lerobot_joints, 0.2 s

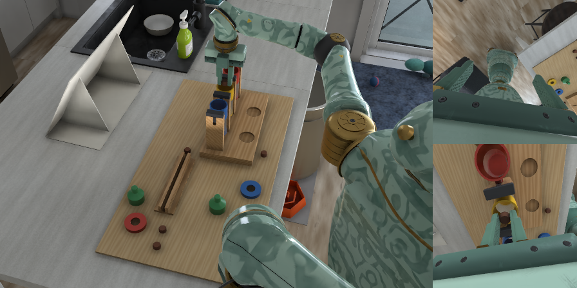R joints 94 122 -80 87 -133 122 -131, 129 -710 1104, 0 -1 -100, -80 60 0, 19. L joints 135 15 -101 81 -92 119 -156, 435 49 1297, 0 0 -100, 0 -100 0, 110. Torso joints 380. Base. Camera 599 312 1983, -28 -64 -71, -92 40 0
{"right_j1.pos": 93.9, "right_j2.pos": 121.8, "right_j3.pos": -80.1, "right_j4.pos": 86.9, "right_j5.pos": -132.6, "right_j6.pos": 122.4, "right_j7.pos": -130.6, "right_grip.pos": 18, "left_j1.pos": 135.2, "left_j2.pos": 15.1, "left_j3.pos": -101.0, "left_j4.pos": 81.1, "left_j5.pos": -92.4, "left_j6.pos": 119.1, "left_j7.pos": -155.9, "left_grip.pos": 100, "t1.pos": 380.2, "forward.pos": 0.0, "left.pos": 0.0, "turn_left.pos": 0.0}

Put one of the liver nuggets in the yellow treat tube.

{"right_j1.pos": 94.8, "right_j2.pos": 122.1, "right_j3.pos": -81.6, "right_j4.pos": 87.2, "right_j5.pos": -132.2, "right_j6.pos": 121.1, "right_j7.pos": -129.8, "right_grip.pos": 16, "left_j1.pos": 135.2, "left_j2.pos": 15.2, "left_j3.pos": -101.0, "left_j4.pos": 81.2, "left_j5.pos": -92.4, "left_j6.pos": 119.1, "left_j7.pos": -155.9, "left_grip.pos": 100, "t1.pos": 380.2, "forward.pos": 0.2, "left.pos": 0.1, "turn_left.pos": 0.0}
